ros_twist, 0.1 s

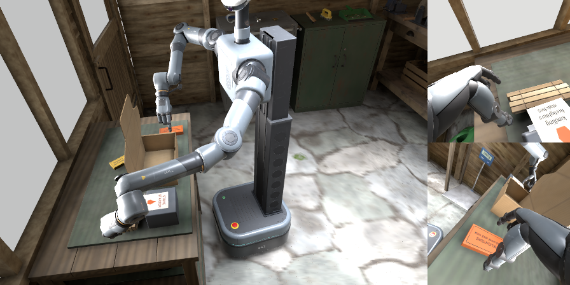R 414 -82 67, 0 4 -100, 24 97 4, 60, tips 17 -6 124, 28 98 125, 6 44 75, -13 40 67. L 652 492 86, -14 -40 -91, -99 6 12, 54, tips 17 1 123, 28 -94 125, 6 -44 75, -13 -40 67. Base. Camera 453 1160 893, -16 -77 -62, -96 26 -7

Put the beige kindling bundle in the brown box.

right_twist: {linear: {x: 0.000, y: 0.000, z: 0.000}, angular: {x: 0.00, y: 0.00, z: 0.00}}
right_gripper: {position: 0.060}
right_thumb: {thumb_x: 0.000, thumb_y: 0.000, thumb_z: 0.000}
right_index: {index_x: 0.000, index_y: 0.000, index_z: 0.000}
right_middle: {middle_x: 0.000, middle_y: 0.000, middle_z: 0.000}
right_ring: {ring_x: 0.000, ring_y: 0.000, ring_z: 0.000}
left_twist: {linear: {x: -0.010, y: -0.034, z: -0.046}, angular: {x: 0.00, y: 0.00, z: -0.04}}
left_gripper: {position: 0.052}
left_thumb: {thumb_x: 0.000, thumb_y: -0.031, thumb_z: 0.000}
left_index: {index_x: 0.001, index_y: 0.016, index_z: 0.000}
left_middle: {middle_x: 0.000, middle_y: 0.000, middle_z: 0.000}
left_ring: {ring_x: 0.000, ring_y: 0.000, ring_z: 0.000}
cmd_vel: {linear: {x: 0.000, y: 0.000}, angular: {z: 0.00}}
